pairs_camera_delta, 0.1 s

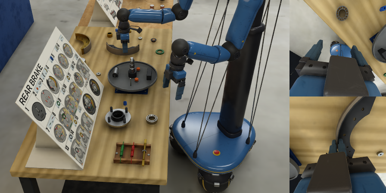R -115 -273 2156, 1 78 63, -11 -63 77, 9. L 125 -25 1685, -11 82 57, -51 -54 67, 94. Base. Camera 2038, -1 -78 -63

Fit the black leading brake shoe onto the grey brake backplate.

R: grip=-9 | base forward=+0 left=+0 turn_left=+0.0
